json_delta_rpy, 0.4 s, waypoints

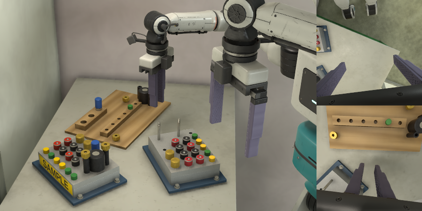R 343 -532 113, -1 1 -100, -83 -56 0, 28. L 437 57 344, 0 0 -100, 0 100 0, 128. Base. Camera 946 826 894, -36 -80 -47, -91 40 1

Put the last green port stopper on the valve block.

{"right": {"position": {"x": 39.7, "y": -129.5, "z": -38.6}, "rotation": {"roll": -0.6, "pitch": -0.3, "yaw": 0.0}}, "left": {"position": {"x": 0.1, "y": 0.0, "z": -0.2}}}
